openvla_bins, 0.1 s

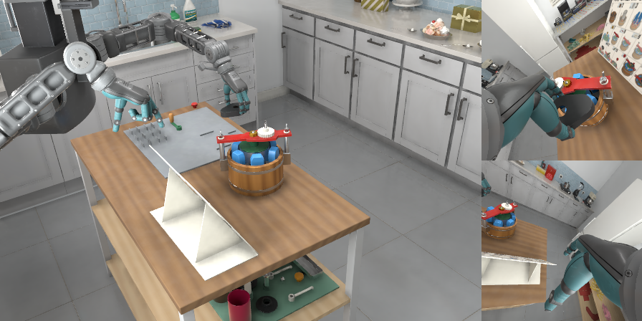R -262 -90 1240, 5 86 51, 99 -9 5, 72, tips 15 -12 123, 16 105 124, 7 44 75, -10 40 66. L -18 -202 1837, 6 85 52, -68 -35 64, 66, tips 15 -5 124, 24 -86 125, 6 -87 125, -10 -43 56. Base. Camera 1035, -6 -86 -51

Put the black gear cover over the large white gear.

128 128 128 128 128 128 190 128 128 128 128 128 128 128 128 128 128 128 128 140 129 115 129 139 135 137 128 128 128 128 128 128 128 128 128 128 128 128 128 128 128
